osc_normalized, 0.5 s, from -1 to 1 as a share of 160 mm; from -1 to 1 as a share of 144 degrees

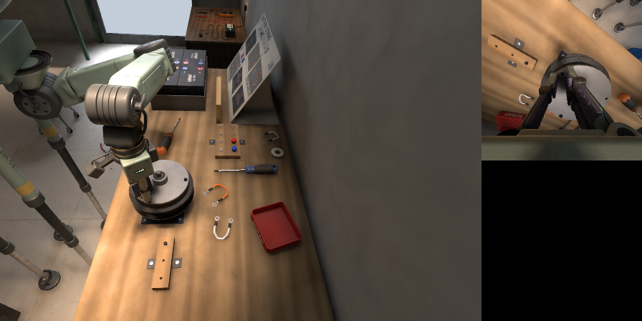R 528 -370 120, 0 0 -100, -40 92 0, 14. Camera 649 -766 636, 18 66 -73, 98 -19 7

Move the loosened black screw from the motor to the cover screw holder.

[-0.013, -0.039, 0.002, 0.000, 0.000, -0.445, 0.77]
